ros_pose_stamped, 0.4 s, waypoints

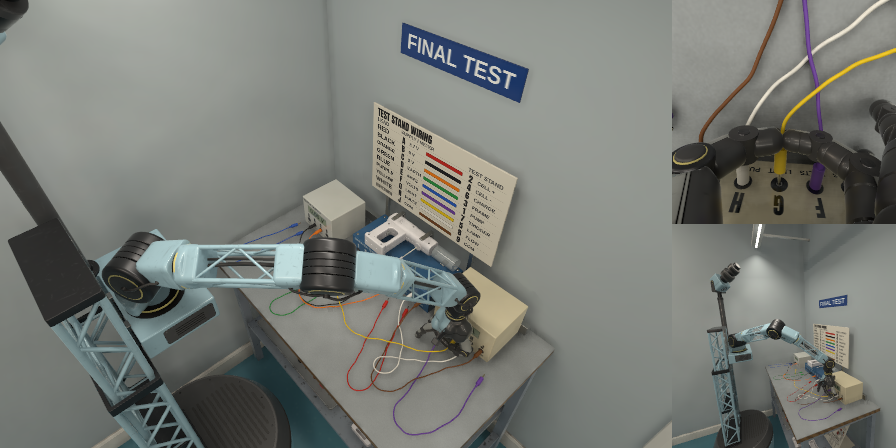R 702 -517 28, 2 0 -100, -4 100 0, 0, tips 0 -12 158, 30 94 176, 0 7 161, -30 94 176. Camera -34 -911 1326, 45 56 -69, 76 -65 -4
pose: {position: {x: 0.7019, y: -0.5170, z: 0.0281}, orientation: {x: -0.022, y: 1.000, z: -0.002, w: 0.008}}
gripper: {position: 0.0000}
thumb: {thumb_x: 0.0000, thumb_y: -0.0124, thumb_z: 0.1584}
index: {index_x: 0.0303, index_y: 0.0945, index_z: 0.1762}
middle: {middle_x: 0.0000, middle_y: 0.0072, middle_z: 0.1609}
ring: {ring_x: -0.0303, ring_y: 0.0942, ring_z: 0.1765}

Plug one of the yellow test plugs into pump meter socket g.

pose: {position: {x: 0.7074, y: -0.5167, z: 0.0241}, orientation: {x: -0.022, y: 1.000, z: -0.002, w: 0.008}}
thumb: {thumb_x: 0.0000, thumb_y: -0.0064, thumb_z: 0.1544}
index: {index_x: 0.0303, index_y: 0.0944, index_z: 0.1762}
middle: {middle_x: 0.0000, middle_y: -0.0033, middle_z: 0.1549}
ring: {ring_x: -0.0303, ring_y: 0.0947, ring_z: 0.1764}
